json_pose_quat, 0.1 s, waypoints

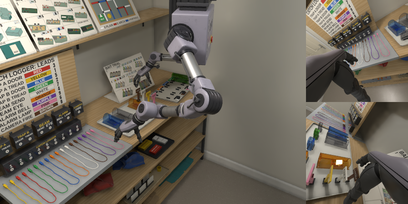R 409 -361 152, 0 0 -100, 79 61 0, 96, tips 15 -12 123, 26 105 125, 5 106 126, -16 107 122, -39 99 105. L 245 377 204, 0 0 -100, -100 0 0, 96, tips 15 12 123, 26 -105 124, 5 -106 125, -16 -106 122, -40 -102 103. Base. Camera -209 1456 1060, 25 -84 -49, -96 -28 -2
{"right": {"position": [0.409, -0.361, 0.152], "rotation": [0.001, -0.441, -0.898, 0.002], "gripper": 0.096, "thumb": [0.015, -0.012, 0.123], "index": [0.026, 0.105, 0.125], "middle": [0.005, 0.106, 0.126], "ring": [-0.016, 0.107, 0.122], "little": [-0.039, 0.099, 0.105]}, "left": {"position": [0.245, 0.377, 0.204], "rotation": [0.001, -0.707, 0.707, 0.001], "gripper": 0.096, "thumb": [0.015, 0.012, 0.123], "index": [0.026, -0.105, 0.124], "middle": [0.005, -0.106, 0.125], "ring": [-0.016, -0.106, 0.122], "little": [-0.040, -0.102, 0.103]}, "base": [0.000, 0.000, 0.000]}

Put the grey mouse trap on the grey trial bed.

{"right": {"position": [0.432, -0.317, 0.157], "rotation": [0.001, -0.320, -0.948, 0.002], "thumb": [0.015, -0.013, 0.124], "little": [-0.040, 0.102, 0.103]}, "left": {"position": [0.246, 0.377, 0.204], "rotation": [0.000, -0.707, 0.707, 0.000]}, "base": [0.000, 0.001, -0.001]}
